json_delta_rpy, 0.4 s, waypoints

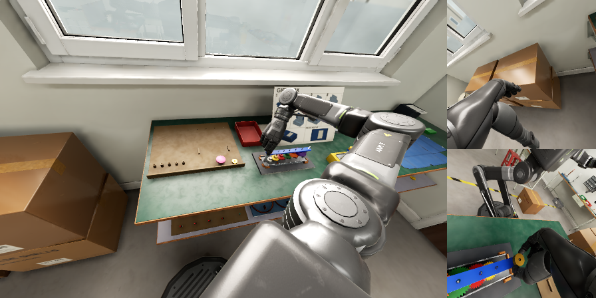R 252 -554 96, 0 0 -100, -24 97 0, 13, tips 15 27 125, 16 66 125, 7 44 74, -10 40 66, -21 39 60. L 451 241 248, 0 0 -100, -100 0 0, 96, tips 15 12 123, 21 -106 124, 4 -106 125, -13 -107 122, -28 -104 102. Base. Head -46 41. Camera 121 -62 559, 42 -54 -73, -71 -70 10

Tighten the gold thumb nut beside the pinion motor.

{"right": {"position": {"x": -0.1, "y": 0.0, "z": -0.6}, "rotation": {"roll": -0.6, "pitch": -0.1, "yaw": -35.7}, "grip": 0.00, "thumb": {"thumb_x": 1.2, "thumb_y": 12.3, "thumb_z": -3.2}, "index": {"index_x": 1.1, "index_y": -11.7, "index_z": -3.3}, "middle": {"middle_x": 0.1, "middle_y": 0.1, "middle_z": -4.7}, "ring": {"ring_x": 0.0, "ring_y": -0.1, "ring_z": -4.7}, "little": {"little_x": 1.0, "little_y": 0.5, "little_z": -4.3}}, "left": {"position": {"x": 0.4, "y": 0.1, "z": -0.2}}}
